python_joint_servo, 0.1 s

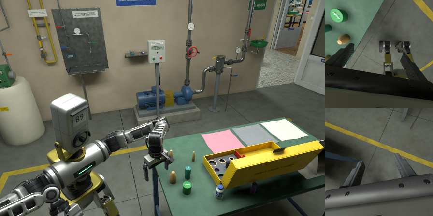R joints 136 62 -105 144 -92 82 81, 359 -195 214, 58 1 -81, 1 -100 0, 70. L joints 115 51 -84 104 -67 110 46, 390 222 252, 0 0 -100, -21 -98 0, 110. Torso joints 366. Base. Camera 902 -320 1037, -57 66 -49, 76 65 -2
right.servo_j([2.367, 1.080, -1.835, 2.505, -1.611, 1.433, 1.407])
right.gripper.move(0.070)
left.servo_j([2.007, 0.888, -1.473, 1.821, -1.176, 1.914, 0.802])
left.gripper.move(0.110)
torso.move(0.366)
base.move(0.000, 0.000, 0.000)

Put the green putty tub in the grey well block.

right.servo_j([2.367, 1.080, -1.834, 2.505, -1.611, 1.432, 1.404])
base.move(0.019, 0.000, 0.125)
